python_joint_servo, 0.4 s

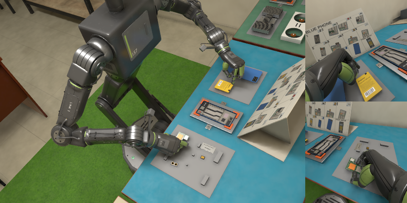R joints -16 45 -8 124 51 -45 34, 359 -183 6, -2 58 -81, 100 3 0, 14, tips 17 26 107, 18 66 108, 6 44 68, -9 40 61, -21 39 55. L joints 1 50 -23 124 30 -37 38, 439 167 62, 27 -40 -87, -91 19 -37, 0, tips 21 -44 80, 17 -47 124, 6 -44 74, -10 -40 66, -22 -39 59. Torso joints 465. Base. Camera 750 -620 1010, -47 43 -77, 81 56 -18
right.servo_j([-0.288, 0.782, -0.147, 2.157, 0.888, -0.785, 0.596])
right.gripper.move(0.014)
right.move_thumb(0.017, 0.026, 0.107)
right.move_index(0.018, 0.066, 0.108)
right.move_middle(0.006, 0.044, 0.068)
right.move_ring(-0.009, 0.040, 0.061)
right.move_little(-0.021, 0.039, 0.055)
left.servo_j([0.019, 0.870, -0.410, 2.162, 0.528, -0.640, 0.666])
left.gripper.move(0.000)
left.move_thumb(0.021, -0.044, 0.080)
left.move_index(0.017, -0.047, 0.124)
left.move_middle(0.006, -0.044, 0.074)
left.move_ring(-0.010, -0.040, 0.066)
left.move_little(-0.022, -0.039, 0.059)
torso.move(0.465)
base.move(0.000, 0.000, 0.000)

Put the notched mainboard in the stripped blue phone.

right.servo_j([-0.285, 0.789, -0.139, 2.171, 0.890, -0.799, 0.609])
right.gripper.move(0.011)
right.move_thumb(0.017, 0.027, 0.106)
right.move_index(0.018, 0.063, 0.107)
right.move_middle(0.006, 0.044, 0.067)
right.move_ring(-0.010, 0.041, 0.060)
right.move_little(-0.021, 0.040, 0.054)
left.move_index(0.018, -0.048, 0.125)
left.move_middle(0.006, -0.043, 0.074)
left.move_little(-0.022, -0.038, 0.060)
